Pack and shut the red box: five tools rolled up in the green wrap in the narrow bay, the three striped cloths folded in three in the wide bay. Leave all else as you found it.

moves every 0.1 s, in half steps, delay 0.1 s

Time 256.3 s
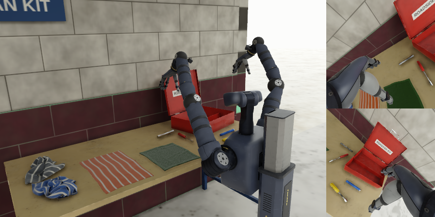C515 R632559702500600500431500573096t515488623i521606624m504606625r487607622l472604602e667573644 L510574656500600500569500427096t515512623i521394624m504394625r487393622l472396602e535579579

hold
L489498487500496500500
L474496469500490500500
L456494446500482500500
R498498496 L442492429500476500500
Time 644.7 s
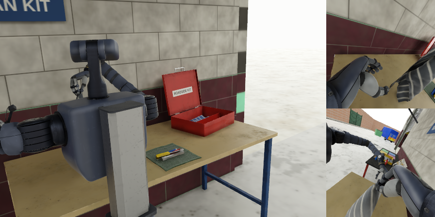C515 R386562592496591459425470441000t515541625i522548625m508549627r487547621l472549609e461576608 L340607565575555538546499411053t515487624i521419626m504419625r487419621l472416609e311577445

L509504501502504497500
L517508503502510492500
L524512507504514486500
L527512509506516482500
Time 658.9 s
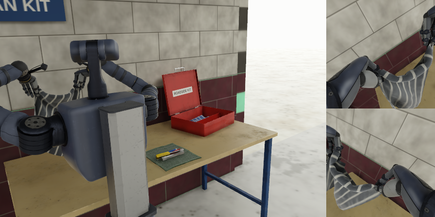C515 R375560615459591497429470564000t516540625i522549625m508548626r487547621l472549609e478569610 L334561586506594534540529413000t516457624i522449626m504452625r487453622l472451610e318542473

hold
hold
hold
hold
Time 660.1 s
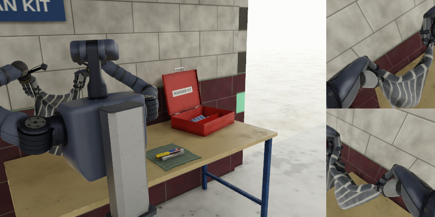C515 R375560615459591497429470564000t516540625i522549625m508548626r487547621l472549609e478569610 L334561586506594534540529413000t516457624i522449626m504452625r487453622l472451610e318542473

hold
hold
hold
hold
hold
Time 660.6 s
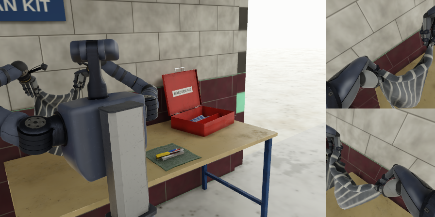C515 R375560615459591497429470564000t516540625i522549625m508548626r487547621l472549609e478569610 L334561586506594534540529413000t516457624i522449626m504452625r487453622l472451610e318542473

hold
hold
hold
hold
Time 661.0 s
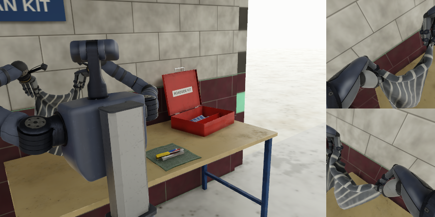C515 R375560615459591497429470564000t516540625i522549625m508548626r487547621l472549609e478569610 L334561586506594534540529413000t516457624i522449626m504452625r487453622l472451610e318542473

hold
L498504499
R501500503 L496508500499500497500
R501498505 L494512499500500496500
R501498505 L493512500502502497500
R501498505 L493514500502502497500
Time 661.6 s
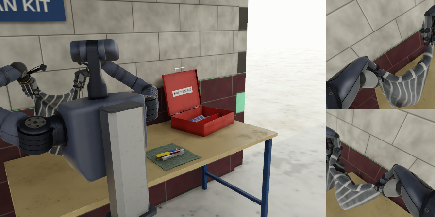C515 R375560615459591497429470564000t516540625i522549625m508548626r487547621l472549609e478569610 L334563586507594534540528413000t516457624i522449626m504452625r487453622l472451610e317544472

R501496505 L493516500502500497500
R503496507 L496516500502500497500
R503498507 L496514500502502497500
R501498505 L493514500503502495500
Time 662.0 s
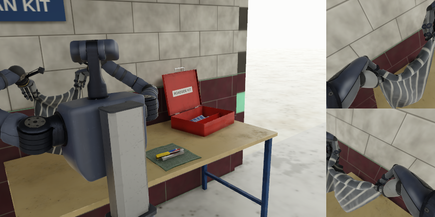C515 R376559617459591497429470564000t516540625i522549625m508548626r487547621l472549609e479569610 L332566586510593535540529413000t516457624i522449626m504452625r487453622l472451610e316546471

R501498505 L493514500
R502498504 L494514499502500497500
R502498504 L496512500502502497500
R501498503 L497508501
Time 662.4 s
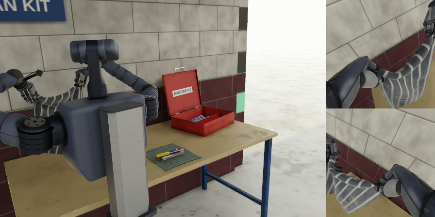C515 R376559618459591497429470564000t516540625i522549625m508548626r487547621l472549609e479569610 L331569586513592537540529413000t516457624i522449626m504452626r487453622l472451610e315549470

R501498503 L497506501
hold
hold
hold
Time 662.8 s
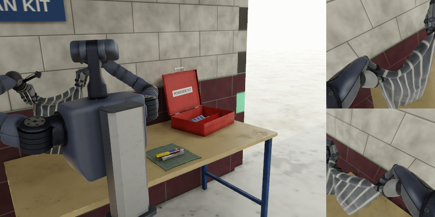C515 R376558618459591497429470564000t516540625i522549625m508548626r487547621l472549609e479569610 L330571586514592537539529413000t516457624i522449626m504452626r487453622l472451610e314550470

hold
hold
hold
hold
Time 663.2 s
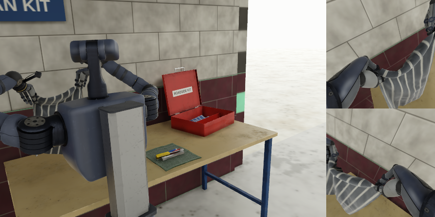C515 R376558618459591497429470564000t516540625i522549625m508548626r487547621l472549609e479569610 L330571586514592537539529413000t516457624i522449626m504452626r487453622l472451610e314550470

hold
hold
hold
hold
R497502505500502500500 L496500502501504498500
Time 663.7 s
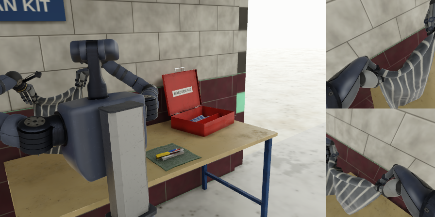C515 R376558619459591497429470564000t516540625i522549625m508548626r487547621l472549609e479569610 L330570586514592537539529413000t516457624i522449626m504452626r487453622l472451610e314550470

R492506509502504501500 L490502508501508498500
R487508513502504501500 L483506513500512500500
R487510518502504501500 L482508515502516501500
R486510520502504501500 L481508517503516499500
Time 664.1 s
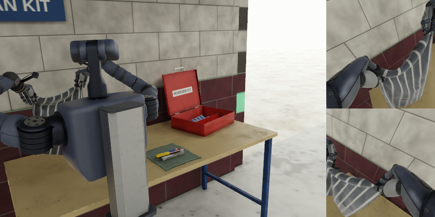C515 R374560621458591499431469566000t516540625i522549625m508548626r487547621l472549609e478570610 L328571588517592536533529410000t516457624i522449626m504452626r487453622l472451610e314552471

R487510518502504501500 L481508517503516499500
R487510518502506501500e496498500 L479506516503516502500e501512514
R487510518502506504500 L480506514503516502500
R487508518502504504500 L482506515502516501500
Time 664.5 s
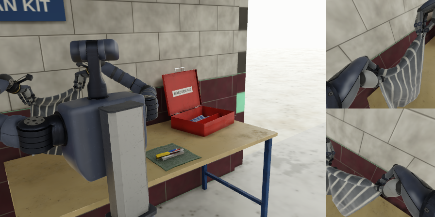C515 R371562625458591501434468568000t516540625i522549625m508548626r487547621l472549609e476570610 L324573592521591536522531408000t515457624i522449626m504452626r487453622l472451610e314556474

R487510518502504501500 L482508515502516501500
R487508518502504501500 L482506515502514501500
R489508514502504501500 L485506514503512499500
R492506509 L489504510503508499500
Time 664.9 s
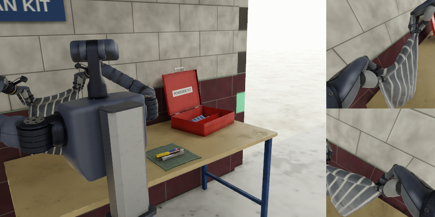C515 R369564629457590504436466569000t516540625i522549625m508548626r487547621l472549609e475571610 L320574595525590534511532406000t515457624i522449626m504452626r487453622l472451610e315560479

R496502507502502501500 L494502506502506501500
hold
R500500500
hold
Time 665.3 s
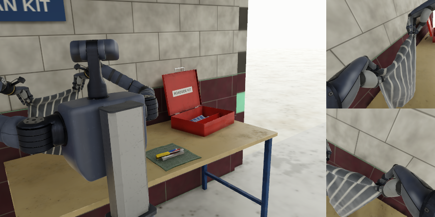C515 R368565631456590505437465570000t516540625i522549625m508548626r487547621l472549609e474572610 L319575596526590534508533406000t515457624i522449626m504452626r487453622l472451610e316562481

hold
hold
hold
hold
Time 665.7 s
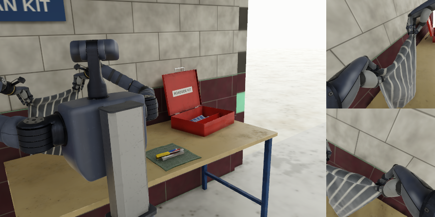C515 R367565631456590505437465570000t516540625i522549625m508548626r487547621l472549609e474572610 L319575596526590534508533406000t515457624i522449626m504452626r487453622l472451610e316562481

hold
hold
hold
hold
hold
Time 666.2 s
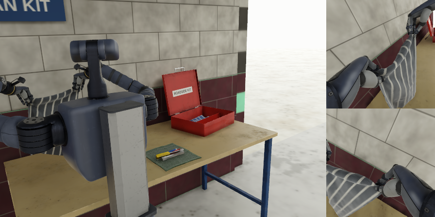C515 R368565631456590505437465570000t516540625i522549625m508548626r487547621l472549609e474572610 L319575596526590534508533406000t515457624i522449626m504452626r487453622l472451610e316562481

hold
hold
R498504499 L500516500
R496510500 L499532502
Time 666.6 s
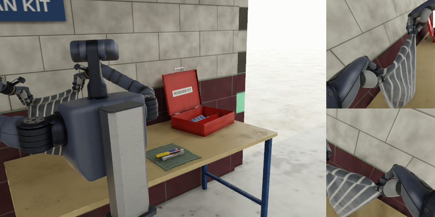C515 R368565631456590505437465570000t516540625i522549625m508548626r487547621l472549609e474572610 L319575596526590534508533406000t515457624i522449626m504452626r487453622l472451610e316562481

R494514499 L499540502
R496514500 L499538502
R497512498 L499540502e498514496
R497512498 L499538502e498514499
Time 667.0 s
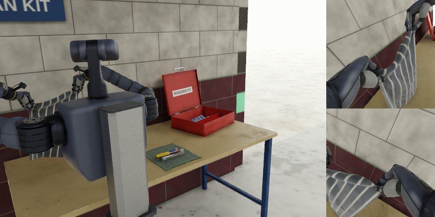C515 R366567631456590505437465570000t516540625i522549625m508548626r487547621l472549609e474573610 L319583597526590534508533406000t515457624i522449626m504452626r487453622l472451610e315566481

R497512498 L500538500e498518499
R494514499 L499540502e499518502
R494512499 L499538502
R497512498 L502538501
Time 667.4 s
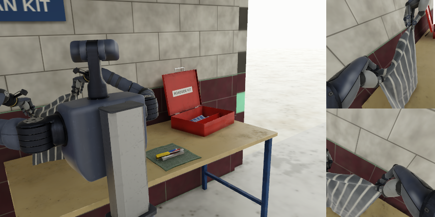C515 R365570630456590505437466570000t516540625i522549625m508548626r487547621l472549609e473574610 L319591597526590534508533406000t515457624i522449626m504452626r487453622l472451610e315569480

R507514497498500499500 L510530499498500499500
R516518496 L517524494497498501500
R522518494497500498500 L520520493497496501500
R523518493497498498500 L522520494496496500500
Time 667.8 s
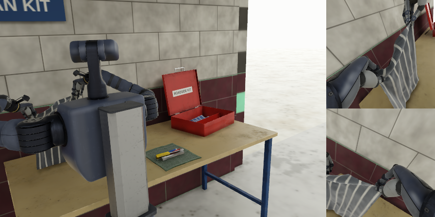C515 R366574630457590504437466570000t516540625i522549625m508548626r487547621l472549609e475576610 L320598597526591533508532406000t515457624i522449626m504452626r487453622l472451610e314572479

R520520493497498498500 L520520493
R519522495 L521522492497498501500
R520520493498498496500 L520522493496496500500
R521520492498498496500 L520520493
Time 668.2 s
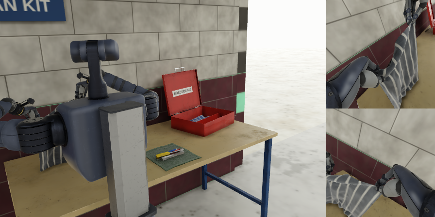C515 R371578628458591502436469570000t516540625i522549625m508548626r487547621l472549609e480579610 L325603595525591532511530405000t515457624i522449626m504452626r487453622l472451610e314572477

R523522488496498495500 L524522487497498498500
R525524482494498494500 L524528479496498500500e496496484
R522526478494498494500 L525528478496498500500e496494484
R522528478494498494500 L525526478496498500500e497496486
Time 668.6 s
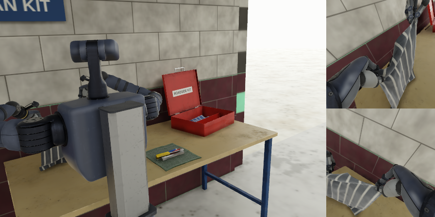C515 R376583626461592498434473570000t516540625i522550625m508548626r487547621l472549609e485580609 L330608593525592530513527405000t515457624i522449626m504452626r487453622l472451610e313572475

R524528479492498493500 L525528478496498500500e497500486
R526526480492498493500 L524526479496498500500
R524526479494498494500 L524528479496498500500
R524526479494500494500 L525526478496498500500
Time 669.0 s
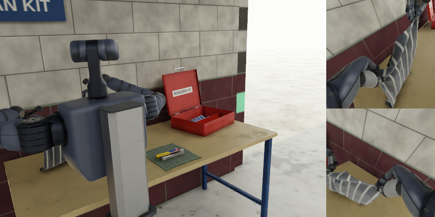C515 R381589621465594493432480570000t516541625i522550625m508548626r487547621l472549609e489582609 L335614588525593527515524404000t515457624i522449626m504452626r487453622l472451610e313571472

R525526478492498493500 L525528478496498500500
R525526478492498493500e524500495 L523528477494498499500
R524526479494498494500e524496495 L525528478
R522526478494498494500 L525526478496498500500
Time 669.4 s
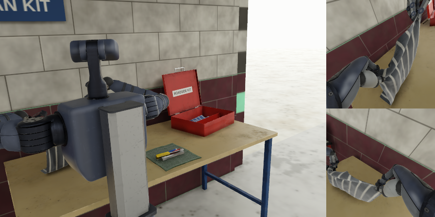C515 R387595616470595489430486570000t517541625i522550625m508548626r487547621l472549609e494583607 L341620583525594524517521404000t515457624i522449626m504452626r487453622l472451610e312573470

R522526478492498493500 L523528477496498500500
R520526477493498491500 L522528476497498498500
R519526476493498491500 L520528475497498498500
R520526475492498493500 L520526475496498500500
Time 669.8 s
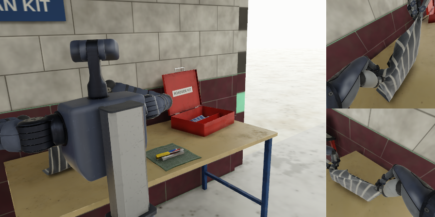C515 R392601611474595484429493570000t517541625i522550625m508548626r487547621l472549609e498583606 L346626578526594522518518403000t515457624i522449626m504452626r487453622l472451610e312576467

R520526475492498493500 L520526475496498500500
R520526475493498491500 L520526475496498500500
R519526476495500492500 L520526475
R519526476494498494500 L520526475496500500500e499506490
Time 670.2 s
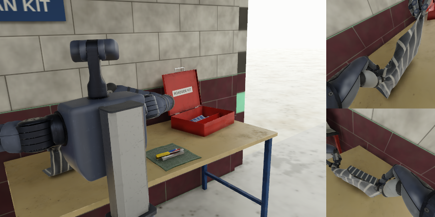C515 R396607605480596478428500569000t517541625i522550626m508548626r487547621l472549609e501584606 L350632572526595520520515403000t516457624i522449626m504452626r487453622l472451610e312579465

R520526475492498493500 L520526475496498500500
R520526475492498493500 L522526476496498500500
R519526476493498491500 L523526474497498498500
R519526476493498491500 L520526475496498500500
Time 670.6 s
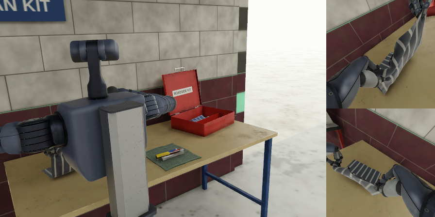C515 R400613599485595474427507568000t517541625i522550626m508548626r487547621l472549609e504585604 L355638566526595517521512403000t516457624i522449626m504452626r487453622l472451610e312582462

R519526476492498493500 L518526474496498500500
R519524476494498494500 L519526476
R513514487 L513516487498500499500
R505504496
